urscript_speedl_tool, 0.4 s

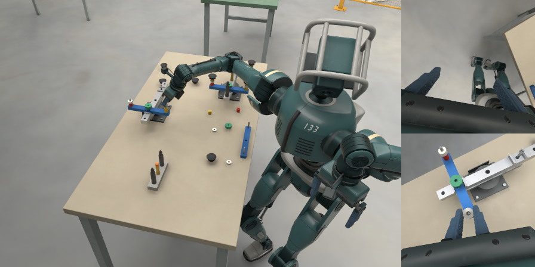R -157 908 1223, -44 87 22, 44 0 90, 21. L 350 721 513, 0 100 0, -53 0 85, 110. Base. Camera 1065, 0 67 74, 100 -1 0

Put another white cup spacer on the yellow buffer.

speedl(in_tool([-0.024, 0.000, 0.043, 0.00, 0.00, 0.00]), a=5) # right
rq_move(255) # right
speedl(in_tool([0.000, 0.000, 0.000, 0.00, 0.00, 0.00]), a=5) # left
rq_move(0) # left
set_base([0.000, 0.000, 0.000])
